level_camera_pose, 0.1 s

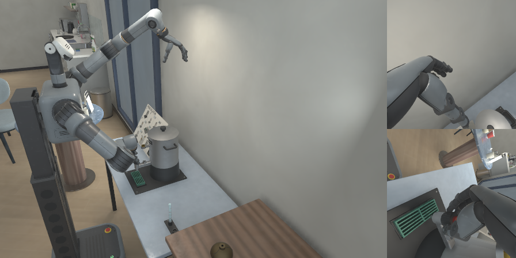R -340 957 1378, 41 89 19, -71 18 68, 27, tips 16 25 123, 26 69 124, 6 68 124, -13 41 58. L -91 336 1438, 0 100 0, -93 0 -38, 96, tips 17 13 122, 29 -106 123, 6 -107 125, -18 -107 121. Base. Camera 1115, 1 46 89, 100 -2 0
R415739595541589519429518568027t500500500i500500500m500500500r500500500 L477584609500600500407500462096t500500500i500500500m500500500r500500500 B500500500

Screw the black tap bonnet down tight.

R415739595546589505455518587012t501515496i500493499m500496499r500501498 L477584610500600500407500462096
